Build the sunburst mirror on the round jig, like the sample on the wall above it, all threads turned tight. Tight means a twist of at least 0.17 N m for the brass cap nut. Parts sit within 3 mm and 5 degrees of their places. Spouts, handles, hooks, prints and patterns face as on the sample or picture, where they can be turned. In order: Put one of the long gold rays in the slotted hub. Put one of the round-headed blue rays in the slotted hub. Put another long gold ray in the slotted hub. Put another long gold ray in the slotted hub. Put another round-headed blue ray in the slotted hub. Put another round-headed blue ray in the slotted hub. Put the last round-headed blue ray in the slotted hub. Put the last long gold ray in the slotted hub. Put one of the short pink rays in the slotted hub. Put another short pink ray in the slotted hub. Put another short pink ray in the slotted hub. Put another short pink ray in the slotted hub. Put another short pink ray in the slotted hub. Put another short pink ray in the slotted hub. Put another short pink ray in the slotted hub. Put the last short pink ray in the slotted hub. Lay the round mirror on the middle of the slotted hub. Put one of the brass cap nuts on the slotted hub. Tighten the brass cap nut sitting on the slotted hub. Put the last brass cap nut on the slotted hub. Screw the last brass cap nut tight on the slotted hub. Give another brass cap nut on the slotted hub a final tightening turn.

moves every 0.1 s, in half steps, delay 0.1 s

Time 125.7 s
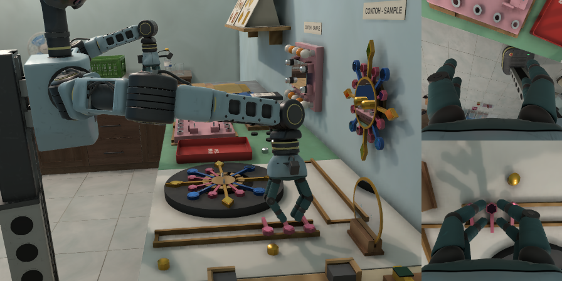C518 R537615459501597476400500496016t518484631i519516631m481516631r481484631e469543442 L439571662500600500533500406112t519566631i519434631m481434631r481566631e366538666

R498532501t500505500i500494500m500495500r500506500
R498526501
R498518501t500505500
Rt500505500i500494500m500495500r500506500
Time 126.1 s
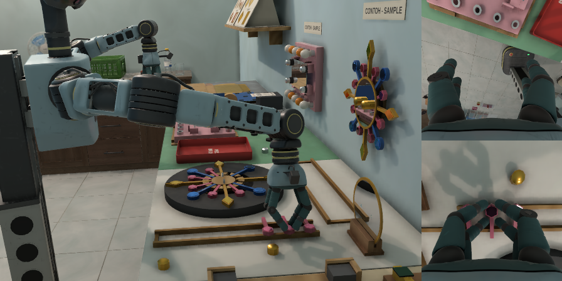C518 R537620459501597476400500495007t518488631i519511631m481512631r481489631e470544442 L439571662500600500533500406112t519566631i519434631m481434631r481566631e366538666

R497504499t500505500i500494500m500495500r500506500
Rt500505500i500494500m500499500r500501500
R497498499i500497500m500498500r500503499
R497488499t500502498i500495497m500493497r500508496
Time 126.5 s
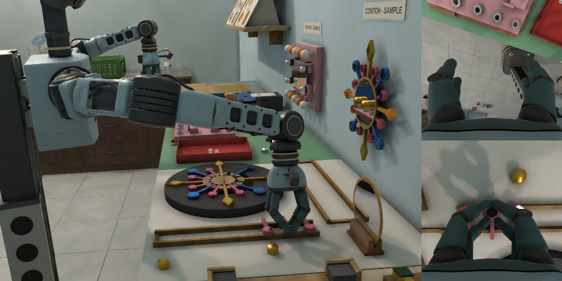C518 R537620459501597476400500495000t518493631i519507632m481511632r481490632e470544442 L439571662500600500533500406112t519566631i519434631m481434631r481566631e366538666

R498474501500498500500t500506496i500490494m500488494r500514493
R497458516500486500500t500505497m500488495r500513495
R495448535500472500500t500502499i500497498m500494497r500507497
R490442562500452500500m500495498r500506498
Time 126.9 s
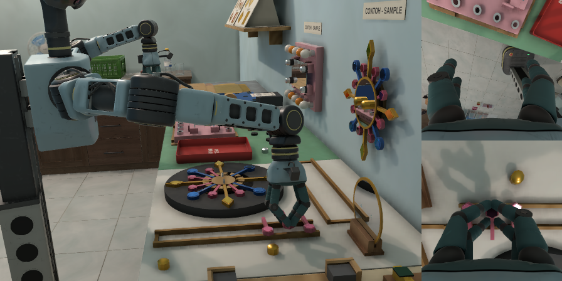C518 R537615461502597476401500489000t518493630i519505630m481510631r481491632e469543441 L439571662500600500533500406112t519566631i519434631m481434631r481566631e366538666

R487442584500434500500t500501500i500498499
R483458610500416500500m500494498e505478509
R480476628500402500500
R476490642502394499500
